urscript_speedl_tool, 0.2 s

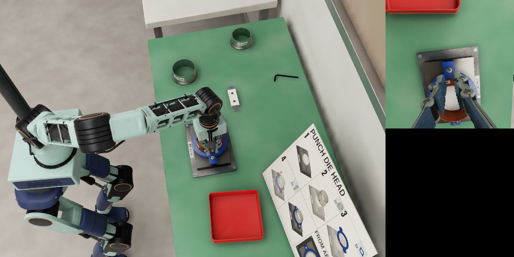R -41 1335 750, 0 100 0, -95 0 -30, 16. Base. Camera 1446, -7 85 53, 100 8 0

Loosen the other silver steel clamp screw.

speedl(in_tool([-0.063, -0.002, -0.023, 0.02, -0.01, 1.89]), a=5)
rq_move(217)
set_base([0.000, 0.000, 0.00])
